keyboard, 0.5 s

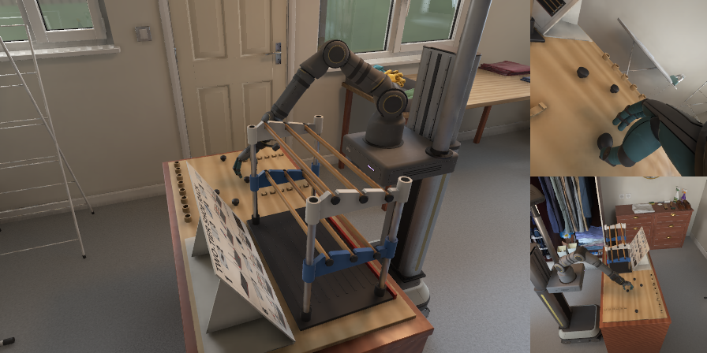R -81 650 1107, 0 100 0, -95 0 -31, 38, tips 13 14 105, 20 65 106, 6 65 105. Base. Camera 704, -1 51 86, 100 2 0

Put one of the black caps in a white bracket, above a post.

> f10
